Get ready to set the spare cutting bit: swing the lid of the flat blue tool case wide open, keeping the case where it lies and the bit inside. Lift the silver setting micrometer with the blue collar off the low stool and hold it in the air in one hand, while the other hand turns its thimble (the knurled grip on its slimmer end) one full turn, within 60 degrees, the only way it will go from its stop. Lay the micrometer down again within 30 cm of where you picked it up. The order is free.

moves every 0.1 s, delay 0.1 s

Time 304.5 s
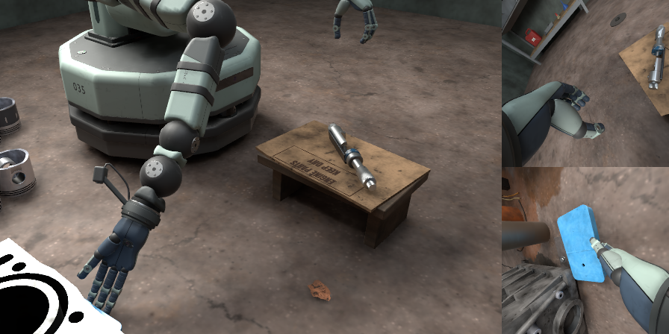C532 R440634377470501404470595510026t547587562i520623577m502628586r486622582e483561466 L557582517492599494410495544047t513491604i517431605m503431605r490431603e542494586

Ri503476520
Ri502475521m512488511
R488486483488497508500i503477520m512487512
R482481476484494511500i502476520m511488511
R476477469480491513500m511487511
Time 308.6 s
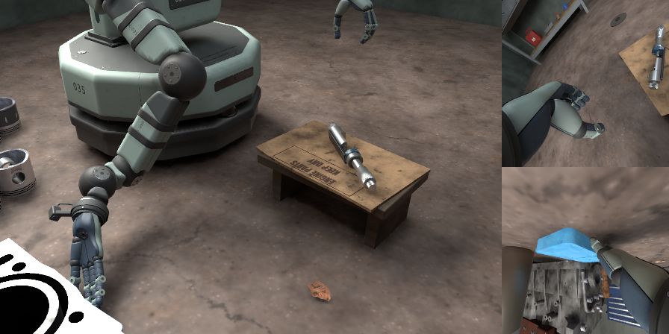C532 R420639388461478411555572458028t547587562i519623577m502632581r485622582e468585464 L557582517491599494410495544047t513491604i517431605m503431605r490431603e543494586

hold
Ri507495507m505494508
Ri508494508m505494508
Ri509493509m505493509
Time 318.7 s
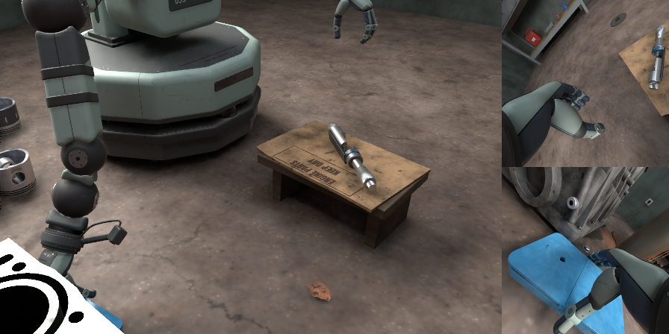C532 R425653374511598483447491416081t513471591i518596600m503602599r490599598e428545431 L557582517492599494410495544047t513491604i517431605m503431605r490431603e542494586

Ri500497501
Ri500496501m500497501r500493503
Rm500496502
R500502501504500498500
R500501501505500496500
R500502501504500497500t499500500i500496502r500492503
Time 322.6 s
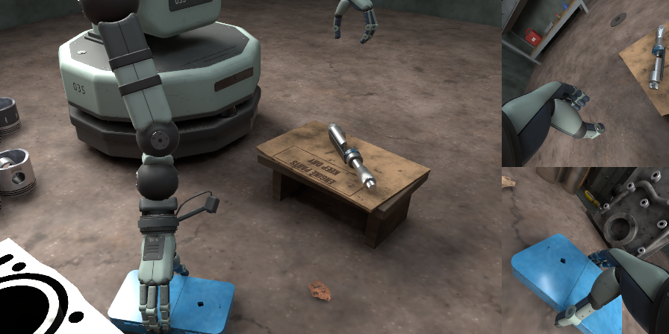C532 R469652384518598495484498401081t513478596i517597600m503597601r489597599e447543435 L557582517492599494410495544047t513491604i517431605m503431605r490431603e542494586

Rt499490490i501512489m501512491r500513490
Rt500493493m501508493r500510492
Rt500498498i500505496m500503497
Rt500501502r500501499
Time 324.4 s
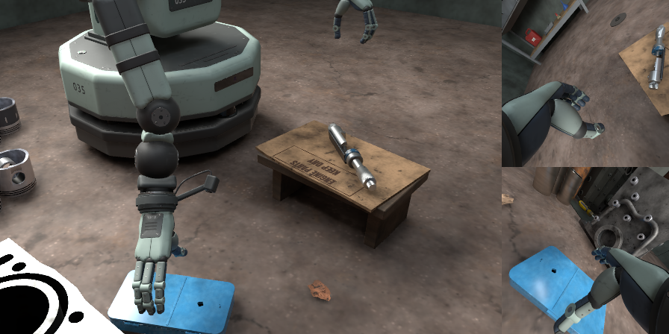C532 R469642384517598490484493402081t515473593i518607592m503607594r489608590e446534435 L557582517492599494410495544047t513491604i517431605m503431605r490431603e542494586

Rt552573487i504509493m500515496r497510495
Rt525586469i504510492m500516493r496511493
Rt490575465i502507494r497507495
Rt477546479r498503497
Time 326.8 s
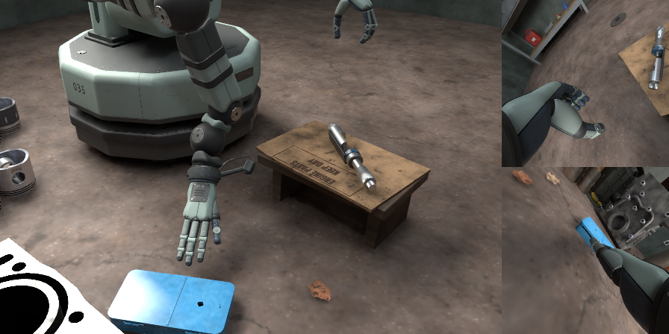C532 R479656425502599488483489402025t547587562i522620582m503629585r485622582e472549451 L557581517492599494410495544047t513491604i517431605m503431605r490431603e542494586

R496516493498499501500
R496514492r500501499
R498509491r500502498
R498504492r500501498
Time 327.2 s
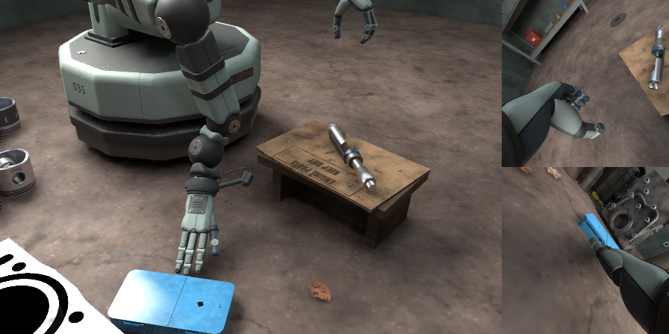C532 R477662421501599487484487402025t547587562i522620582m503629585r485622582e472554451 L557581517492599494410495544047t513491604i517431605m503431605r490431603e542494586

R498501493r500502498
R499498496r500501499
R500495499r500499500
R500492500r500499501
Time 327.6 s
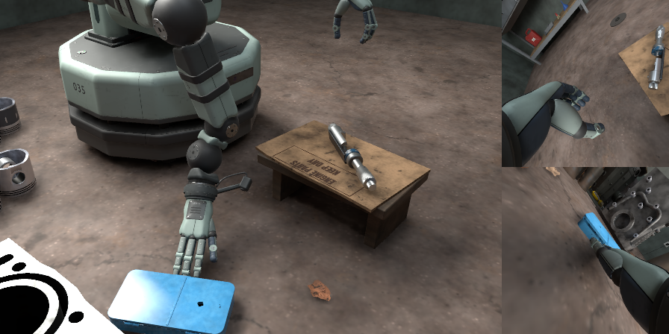C532 R477662420501599487484487402025t547587562i522620582m503629585r485623580e471554450 L557582517492599494410495544047t513491604i517431605m503431605r490431603e542494586

R500489500
R500486499m500500501
R500483496
R499481493m501501499
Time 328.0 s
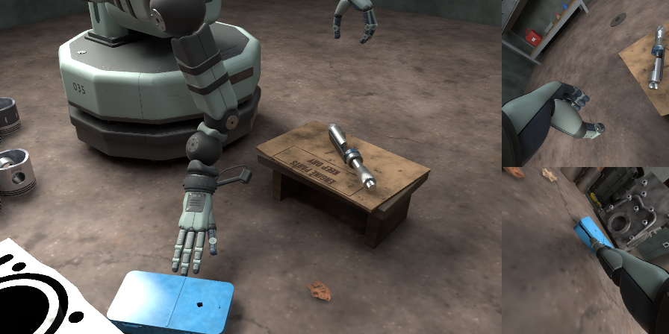C532 R477657419501599487484487402025t547587562i522620582m503629586r485622581e471550449 L557582517492599494410495544047t513491604i517431605m503431605r490431603e542494586

R498479491
R497477487
R497475483502500499500
R496475480503500499500
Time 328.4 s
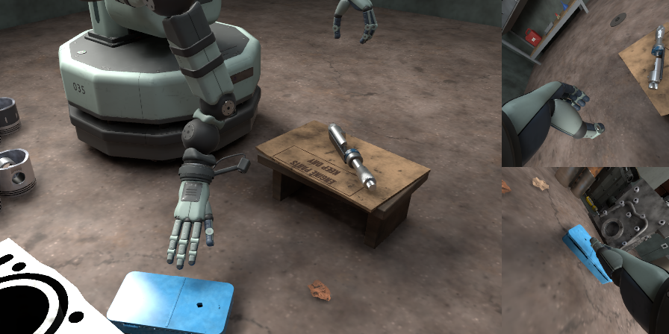C532 R476646413501599488483488402025t547587562i522620582m504629586r485622581e466538446 L557582517491599494410495544047t513491604i517431605m503431605r490431603e542494586

R496476476504499499500
R495478473505499499500
R495480471506500499500
R495484470507500499500
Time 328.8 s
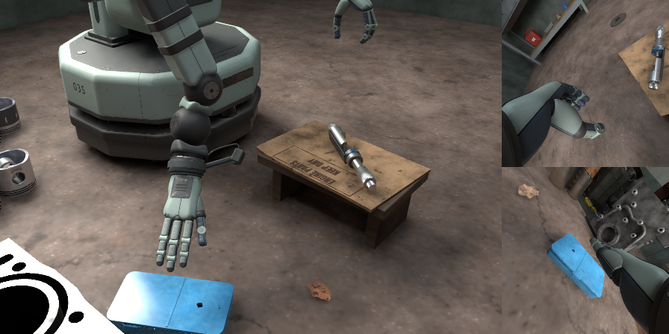C532 R474638404503600494484495401025t547587562i522620582m504629586r485622581e458529442 L557582517492599494410495544047t513491604i517431605m503431605r490431603e542494586

R495489469507500499500
R494493470506500499500
R494497471506500499500
R495499473507500498500
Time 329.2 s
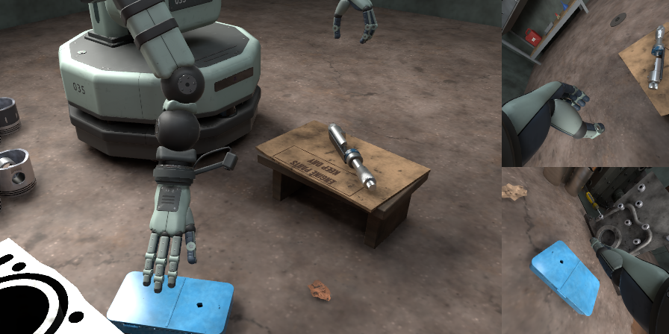C532 R472634391504600505484505401025t547587562i522620582m504629586r485622581e448525439 L557581517492599494410495544047t513491604i517431605m503431605r490431603e542494586

R495501477506500498500
R496503479505500499500
R497504482505500499500
R497504487
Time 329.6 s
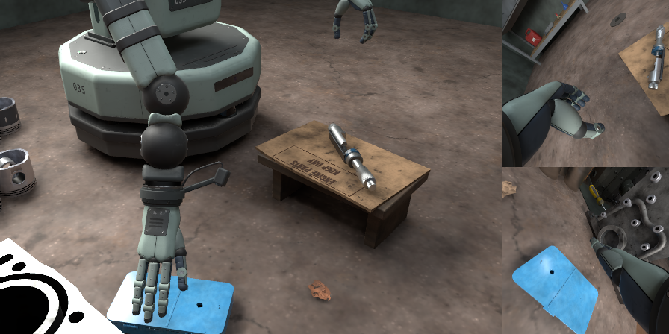C532 R470635381506599514484515402025t547587562i522620582m504629586r485622581e445529436 L557581517492599494410495544047t513491604i517431605m503431605r490431603e542494586

R498503490502500500500
R499502495
hold
hold
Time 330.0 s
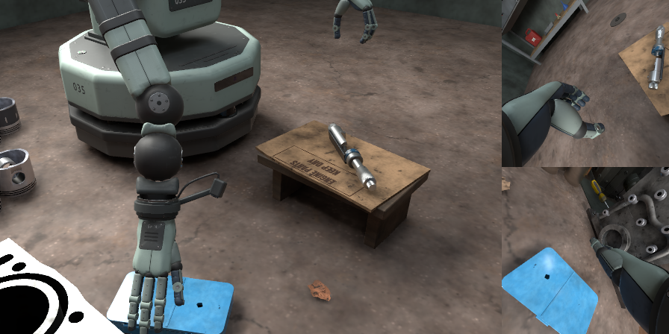C532 R469637378506598517484518403025t547587562i522620582m504629586r485622581e444533435 L557581517492599494410495544047t513491604i517431605m503431605r490431603e542494586

R503502515497500500500
R506505532494500501500
R508508546492500501500
R509510554491500501500e519497507
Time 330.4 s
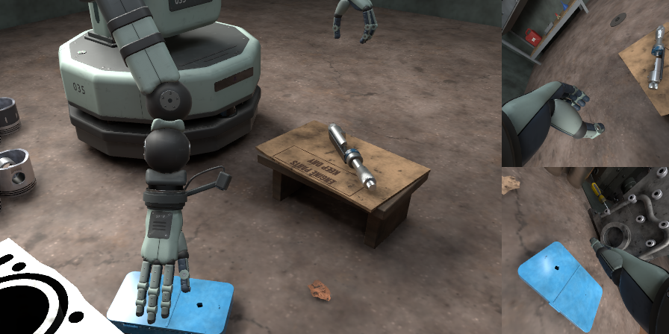C532 R471639390505599510484510402025t547587562i522620582m504629585r485622581e447530437 L557581517492599494410495544047t513491604i517431605m503431605r490431603e542494586

R510512557490500502500e527505510
R509515557490500502500
R508520553490500502500
R508525546490500502500
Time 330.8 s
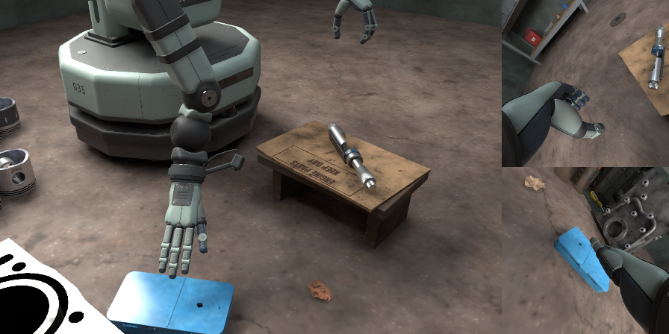C532 R475646413502600494484495401025t547587562i522620582m504629585r485622581e462536443 L557582517491599494410495544047t513491604i517431605m503431605r490431603e542494586

R506531533491500501500
R504533522493500501500
R502527511496500500500
R500518501498500500500
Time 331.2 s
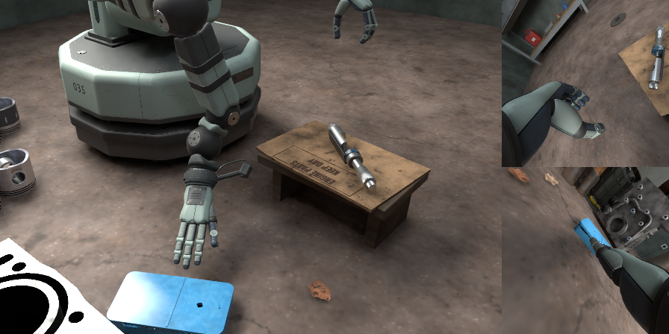C532 R477658424501599484485485402025t547587562i522620582m504629585r485622581e472550450 L557582517491599494410495544047t513491604i517431605m503431605r490431603e542494586

R499512494
R498508491
R498504491
R498501493
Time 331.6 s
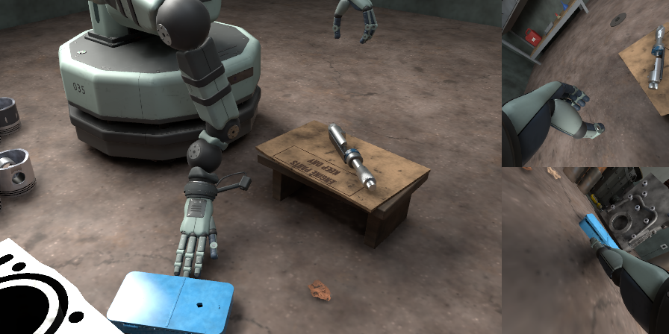C532 R477663420501599483485483403025t547587562i522620582m504629585r485622581e472557451 L557582517492599494410495544047t513491604i517431605m503431605r490431603e542494586

R499500494
R500499495
R500499497
hold
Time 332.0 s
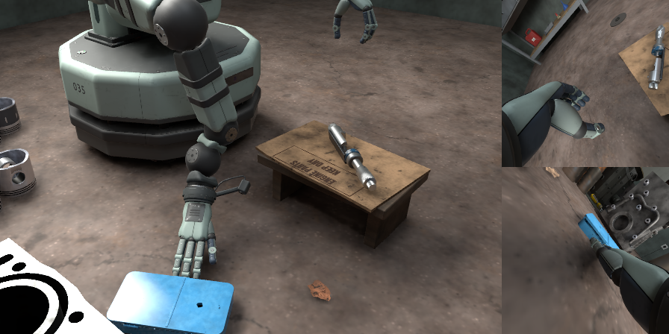C532 R476663418501599483485483403025t547587562i522620582m504629585r485622581e471556451 L557582517491599494410495544047t513491604i517431605m503431605r490431603e542494586

hold
R499496500m499500500
R499493499
R500491499
R500490499
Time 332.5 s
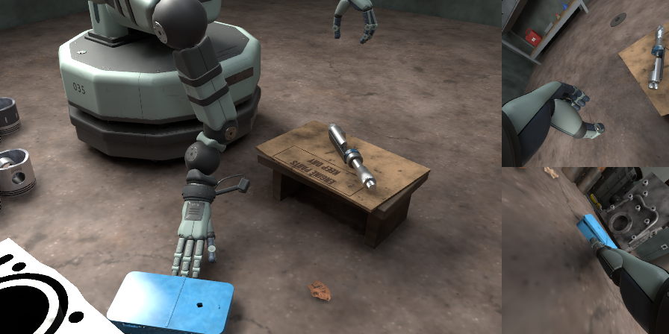C532 R476662418501599483485483403025t547587562i522620582m504629586r485622581e471555450 L557582517491599494410495544047t513491604i517431605m503431605r490431603e542494586

R500489498
R499489497m501501499
R499488496
R499486495
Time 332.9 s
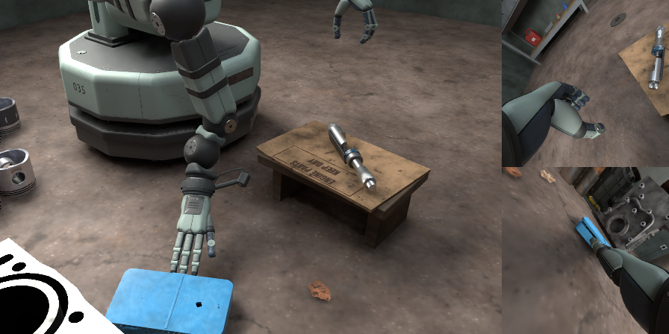C532 R476657417501599483485483403025t547587562i522620582m503628586r485622581e470550449 L557582517491599494410495544047t513491604i517431605m503431605r490431603e542494586

R499484494501500500500
R499484494m500501498
R499489496501500500500
R500496499
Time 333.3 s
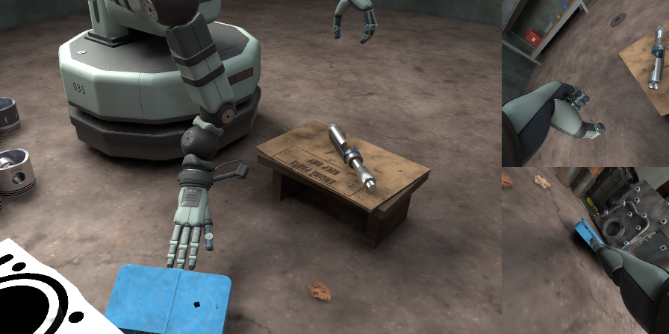C532 R476651415501599484485484402025t547587562i522620582m504628586r485622581e468544447 L557582517492599494410495544047t513491604i517431605m503431605r490431603e542494586

Rm500501499
hold
R500499500m500500501
R499498500500499501500
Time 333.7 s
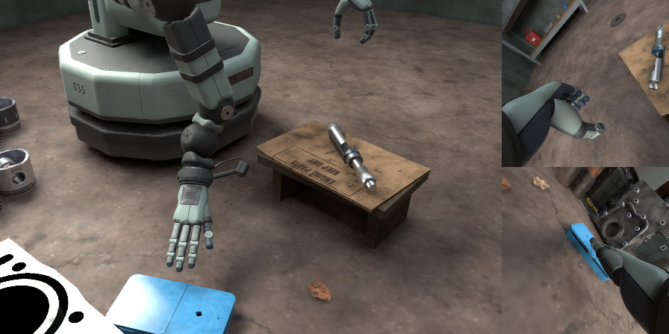C532 R476651415501599485485485402025t547587562i522620582m504629585r485622581e468543447 L557582517491599494410495544047t513491604i517431605m503431605r490431603e542494586

R498494500502493507500m500499501
R496490501504485515500
R494487502506477523500
R492486502507472527500
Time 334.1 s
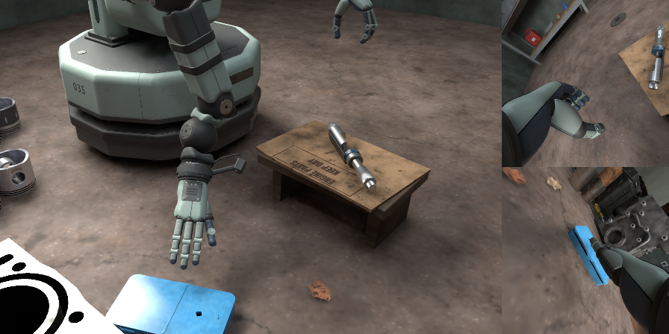C532 R474648415487598488503488401025t547587562i522620582m504628586r485622581e468539447 L557582517492599494410495544047t513491604i517431605m503431605r490431603e542494586

R491486501508469529500
R491486499508469529500
R491487497508468529500
R492488496508468528500
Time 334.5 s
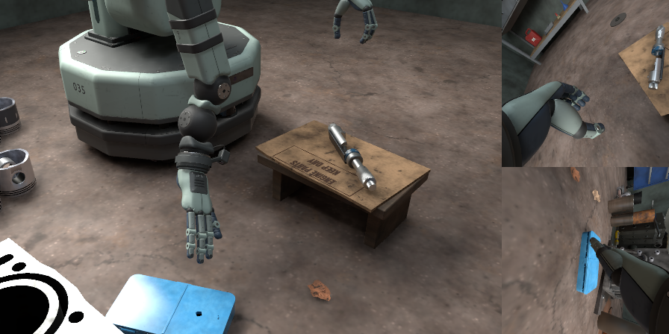C532 R469641415452586485548511413025t547587562i522620582m504629586r485622581e470530451 L557582517492599494410495544047t513491604i517431605m503431605r490431603e542494586

R493490494508468528500
R494490492508466528500e505492508
R496491491509466527500e505495507
R497492489508466527500e507498508
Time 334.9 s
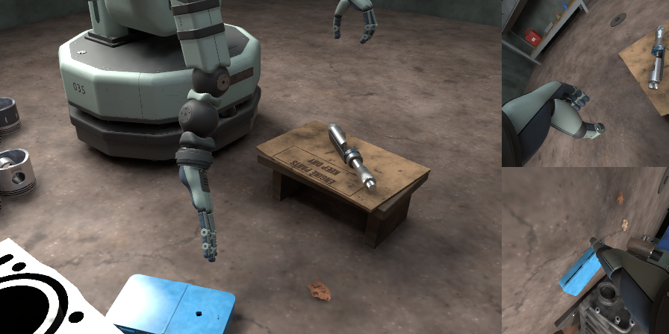C532 R465636411432564465571547448025t547587562i522620582m504629586r485622581e473525455 L557582517491599494410495544047t513491604i517431605m503431605r490431603e542494586

R499493488508465527500
R501495488508465526500
R503496488508465526500
R504497487508464526500
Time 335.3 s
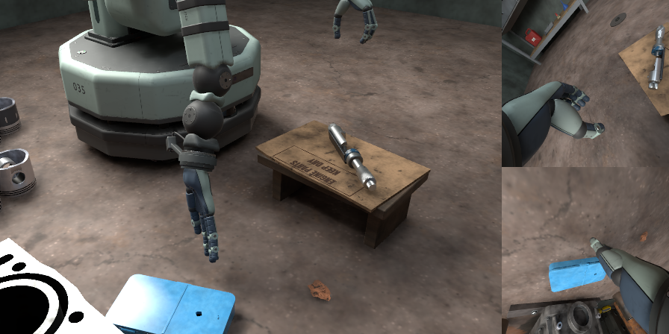C532 R466633405437543436561579493025t547587562i522620582m504629586r485622581e477525459 L557582517491599494410495544047t513491604i517431605m503431605r490431603e542494586

R506498487508464525500
R507500488508465524500
R507500490507470520500
R506501493506476516500
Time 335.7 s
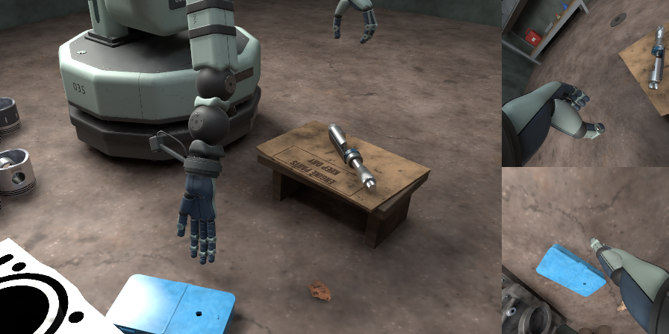C532 R470633398466534412519594529025t547587562i522620582m504629586r485622581e482530464 L557582517491599494410495544047t513491604i517431605m503431605r490431603e542494586

R504500496503486509500
hold
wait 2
Rt503499501i500499501
Rt516484510i498492508m500495505r500498502
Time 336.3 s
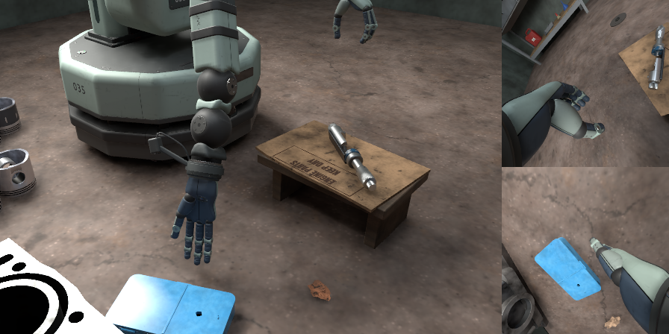C532 R471633397474534410507594533025t547587562i522620582m504629586r485622581e483531465 L557582517491599494410495544047t513491604i517431605m503431605r490431603e542494586

Rt518460525i497483515m500485512r501491509
Rt500436537i496477518m499472517r503482515
Rt464423534i497478514m499471514r503478515
Rt451438519i498483509m500478508r503477512
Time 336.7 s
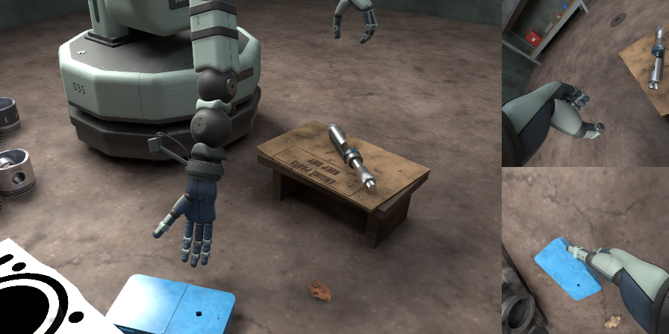C532 R471633397474534410507594533051t561542592i519602598m503608600r487610593e483531465 L557582517491599494410495544047t513491604i517431605m503431605r490431603e542494586

Rt463462505m500487503r502484507
Rt483481497m500493501
Rt492492498
R498504499500502500500t494496499
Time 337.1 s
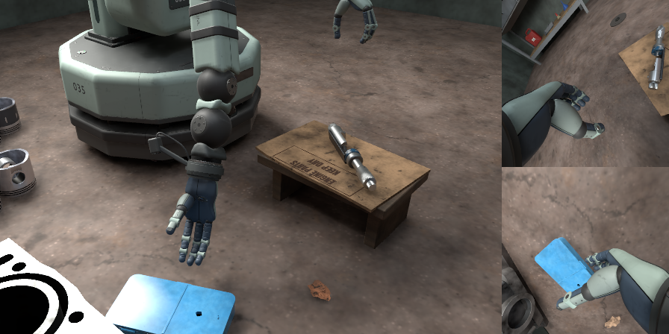C532 R471633397474534410508594533081t518492604i518588605m503590605r490591602e483531465 L557582517491599494410495544047t513491604i517431605m503431605r490431603e542494586

R496512497500505500500
R496518496500507500500
R497520495500507500500
R498517494500506500500
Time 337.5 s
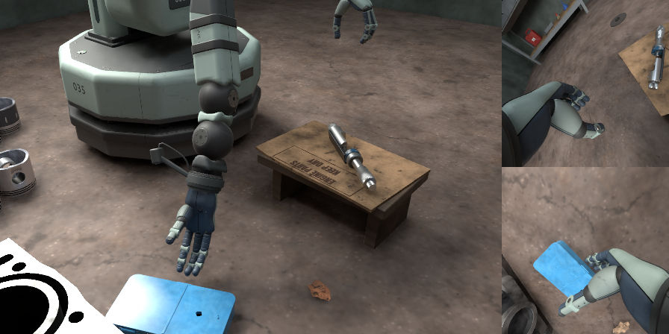C532 R469639396467534412510594533081t513489603i518588605m503590605r490590602e482536463 L557582517491599494410495544047t513491604i517431605m503431605r490431603e542494586

R498512494
R498506494
R498502494
R498501495
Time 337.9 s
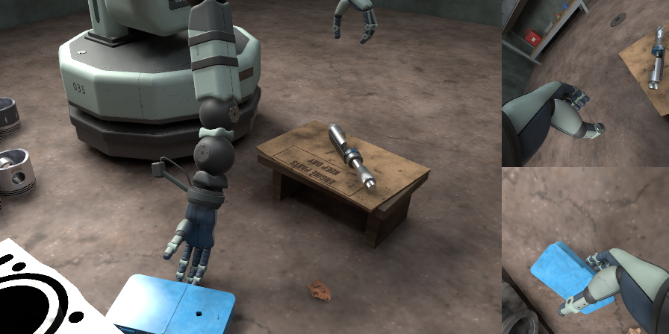C532 R468643393464534413511594532081t512489603i518588605m503590605r490590602e481542461 L557582517491599494410495544047t513491604i517431605m503431605r490431603e542494586

R499500495
hold
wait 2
R500499499
R500498498
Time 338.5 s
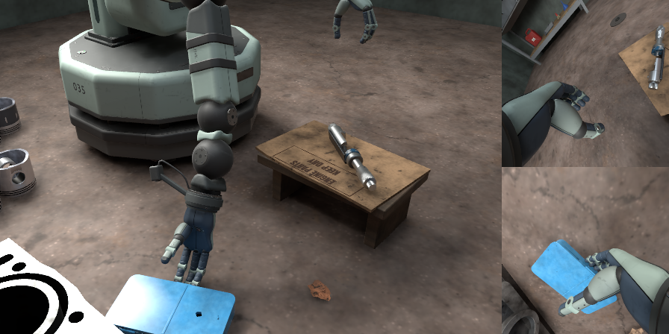C532 R468644392464534413511594532081t512489603i518588605m503590605r490590602e480543460 L557582517491599494410495544047t513491604i517431605m503431605r490431603e542494586

R499496499
R500494499
R500493500
R500492500
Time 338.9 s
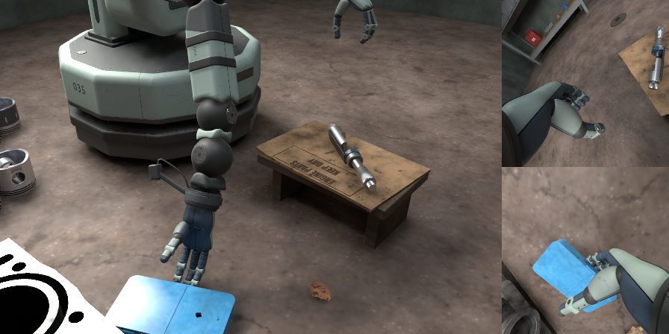C532 R468642391464534413511594532081t512489603i518588605m503590605r490590602e480541460 L557582517491599494410495544047t513491604i517431605m503431605r490431603e542494586

R500491499
R499490499
R499490499
R500490498
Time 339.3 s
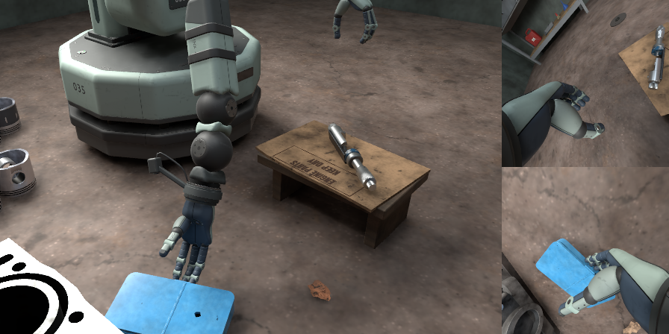C532 R468639391464534413511594532081t512489603i518588605m503590605r490590602e480539460 L557582517491599494410495544047t513491604i517431605m503431605r490431603e542494586

R500490498
R499490498
R499493498
hold
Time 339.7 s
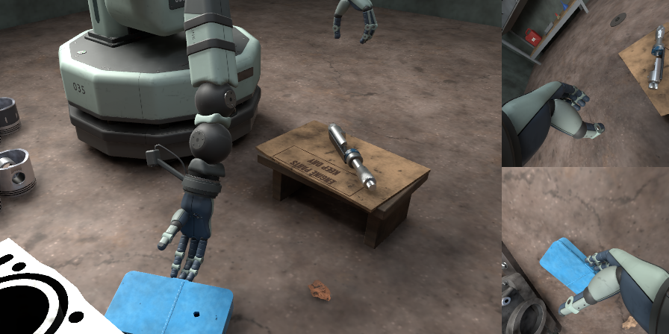C532 R468635390464534413511594532081t512489603i518588605m503590605r490590602e480535460 L557582517492599494410495544047t513491604i517431605m503431605r490431603e542494586

hold
hold
R499496499
R499493497
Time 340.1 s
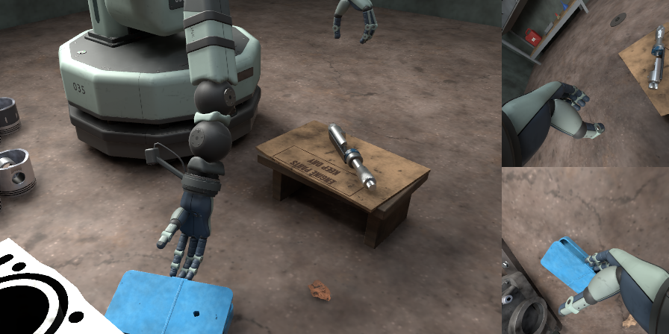C532 R468634390464534413511594532081t512489603i518588605m503590605r490590602e480535460 L557582517491599494410495544047t513491604i517431605m503431605r490431603e542494586

R499489495
R498487494
R498486493
R498487493
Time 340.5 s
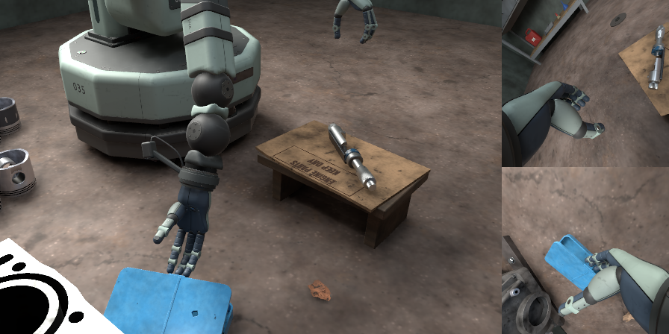C532 R467629387464534413511594532081t512489603i518588605m503590605r490590602e479531460 L557582517492599494410495544047t513491604i517431605m503431605r490431603e542494586

R498485491m500499500
R497485489
R497486487
R496487487
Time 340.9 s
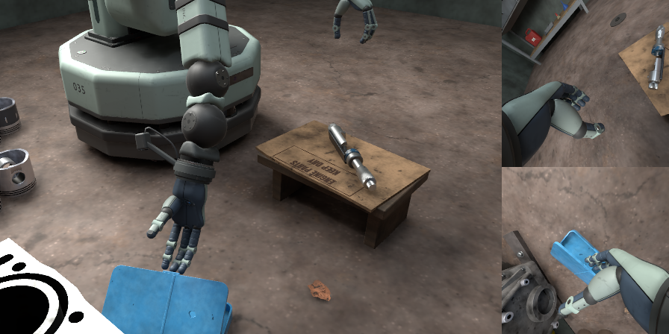C532 R466623383464534413511594532081t512489603i518588605m503589605r490590602e478528459 L557582517492599494410495544047t513491604i517431605m503431605r490431603e542494586

R496488487
R497490488
R498494493
hold
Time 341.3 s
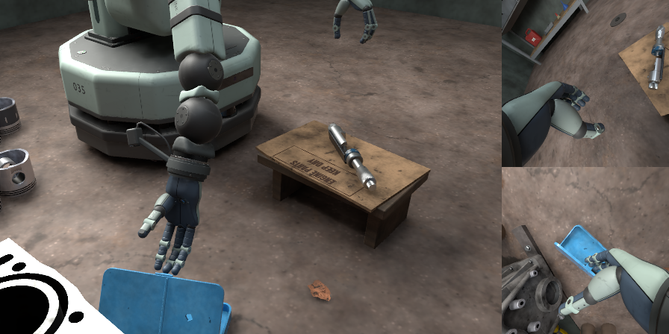C532 R464619378464534413511594532081t512489603i518588605m503588605r490590602e475526457 L557582517492599494410495544047t513491604i517431605m503431605r490431603e542494586

hold
hold
Rm500501500
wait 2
Rm501501500
hold
Rm500501500
hold
R498496495
R497492488
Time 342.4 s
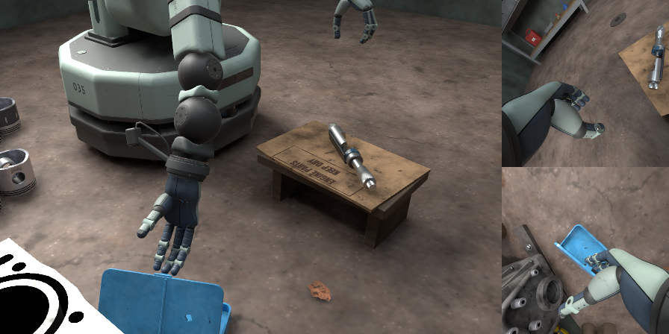C532 R464619378464534413511594532081t512489603i518588605m504590605r490590602e475526457 L557582517492599494410495544047t513491604i517431605m503431605r490431603e542494586

R495490482
R494490479
R494494478499500500500
R494497478498500500500
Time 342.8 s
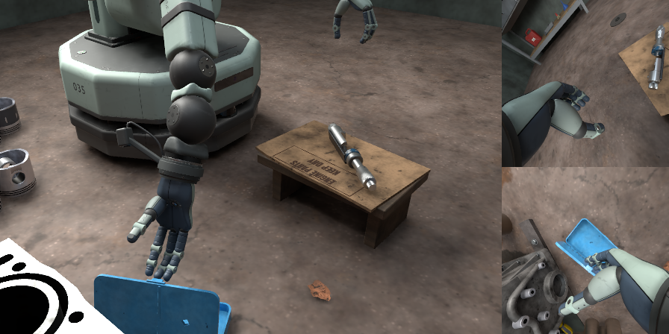C532 R463615371464534413511594532081t512489603i518588605m504590605r490590602e472526454 L557582517492599494410495544047t513491604i517431605m503431605r490431603e542494586

R494502479497500501500
R494506479496500502500
R495508481495499502500
R496509484494500502500
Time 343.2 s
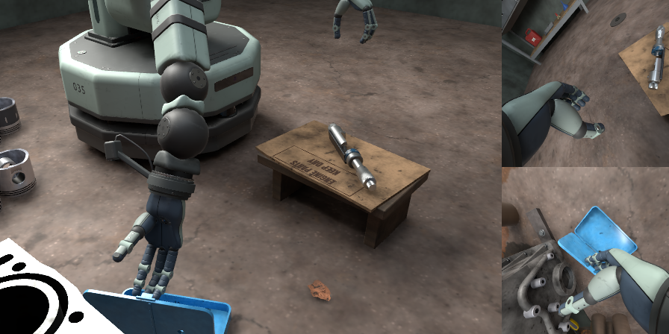C532 R460616361463530412510595529081t512489603i518588605m504590605r490590602e469533449 L557582517492599494410495544047t513491604i517431605m503431605r490431603e542494586

R497510485494500502500
R496510485494500502500
R496509486494500502500
R497509488495500502500
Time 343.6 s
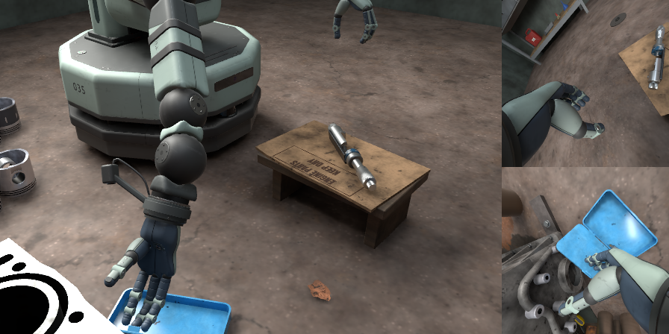C532 R458620354462521410506598520081t512489603i518588605m504590605r490590602e468543447 L557581517492599494410495544047t513491604i517431605m503431605r490431603e542494586

R498509490496500501500
R498508492497500501500
R498505495
hold
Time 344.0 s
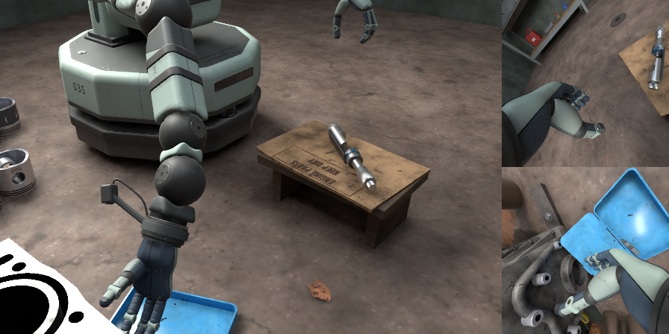C532 R457625349462514409504599514081t512489603i518588605m504590605r490590602e465554445 L557581517492599494410495544047t513491604i517431605m503431605r490431603e542494586

hold
R500499501
hold
R503500503501498499500
